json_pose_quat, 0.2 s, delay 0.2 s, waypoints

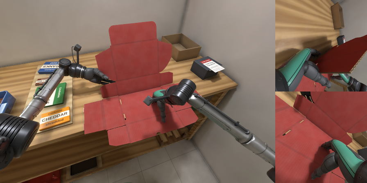R 443 -74 873, -9 -2 -100, 94 32 -9, 96, tips 15 -12 123, 21 103 125, 4 106 125, -12 107 122, -28 104 103. L 560 142 953, -43 -90 -1, -70 32 64, 96, tips 15 12 123, 21 -106 124, 4 -106 126, -13 -107 122, -28 -104 102. Base. Head 3 43. Camera 114 4 1345, 68 3 -73, 5 -100 0
{"right": {"position": [0.443, -0.074, 0.873], "rotation": [0.033, -0.583, -0.811, 0.034], "gripper": 0.096, "thumb": [0.015, -0.012, 0.123], "index": [0.021, 0.103, 0.125], "middle": [0.004, 0.106, 0.125], "ring": [-0.012, 0.107, 0.122], "little": [-0.028, 0.104, 0.103]}, "left": {"position": [0.560, 0.142, 0.953], "rotation": [0.688, 0.562, -0.434, 0.151], "gripper": 0.096, "thumb": [0.015, 0.012, 0.123], "index": [0.021, -0.106, 0.124], "middle": [0.004, -0.106, 0.126], "ring": [-0.013, -0.107, 0.122], "little": [-0.028, -0.104, 0.102]}, "base": [0.000, 0.000, 0.000], "head": [0.045, 0.745]}

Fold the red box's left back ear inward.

{"right": {"position": [0.441, -0.076, 0.861], "rotation": [0.046, -0.582, -0.810, 0.049], "thumb": [0.015, -0.011, 0.124], "index": [0.021, 0.105, 0.124], "middle": [0.005, 0.107, 0.127], "ring": [-0.012, 0.106, 0.122], "little": [-0.028, 0.105, 0.102]}, "left": {"position": [0.548, 0.172, 0.953], "rotation": [0.687, 0.561, -0.437, 0.149], "index": [0.021, -0.106, 0.125]}, "head": [0.043, 0.736]}
